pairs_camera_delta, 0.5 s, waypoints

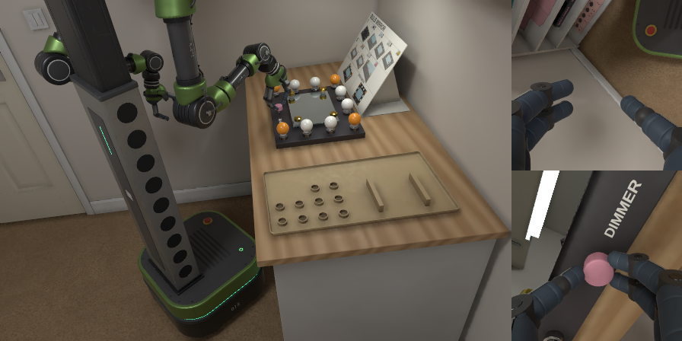R 89 -257 1505, 12 79 61, -83 42 -38, 21, tips 0 -19 145, 12 19 147, -12 19 146. L -357 -247 1636, 41 54 74, -65 74 -19, 46, tips 0 32 145, 12 -31 147, -12 -30 147. Base. Camera 1594, -12 -79 -61

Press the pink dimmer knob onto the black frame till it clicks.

R: position x=+2 y=+13 z=+10 rotation rx=+0.2 ry=+0.1 rz=-0.1 grip=-15 thumb thumb_x=+0 thumb_y=+9 thumb_z=-3 index index_x=+0 index_y=-8 index_z=-3 middle middle_x=+0 middle_y=-8 middle_z=-2 | L: position x=+0 y=+0 z=+0 grip=+1 thumb thumb_x=+0 thumb_y=+1 thumb_z=+0 index index_x=+0 index_y=+0 index_z=+0 middle middle_x=+0 middle_y=+0 middle_z=+0 | base forward=+0 left=+0 turn_left=+0.0
